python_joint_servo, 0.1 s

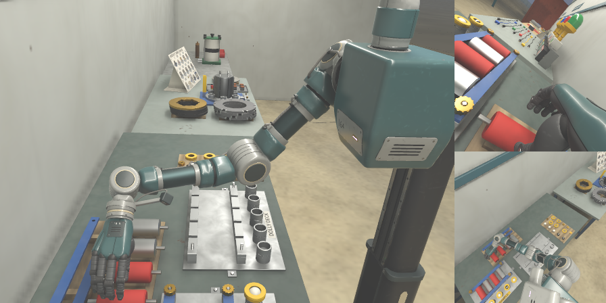R joints 38 -1 -20 54 62 -75 -78, 584 90 85, 1 26 -96, 4 96 27, 57, tips 15 12 125, 21 83 126, 4 85 125, -12 86 122, -28 87 109. Torso joints 872. Base. Camera 436 699 693, -10 -90 -42, -100 8 5
arm.servo_j([0.657, -0.018, -0.355, 0.949, 1.083, -1.310, -1.357])
arm.gripper.move(0.057)
arm.move_thumb(0.015, 0.012, 0.125)
arm.move_index(0.021, 0.083, 0.126)
arm.move_middle(0.004, 0.085, 0.125)
arm.move_ring(-0.012, 0.086, 0.122)
arm.move_little(-0.028, 0.087, 0.109)
torso.move(0.872)
base.move(0.000, 0.000, 0.000)

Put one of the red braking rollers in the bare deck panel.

arm.servo_j([0.659, -0.019, -0.355, 0.941, 1.083, -1.307, -1.362])
arm.gripper.move(0.060)
arm.move_thumb(0.015, 0.009, 0.125)
arm.move_index(0.021, 0.084, 0.126)
arm.move_ring(-0.012, 0.085, 0.122)
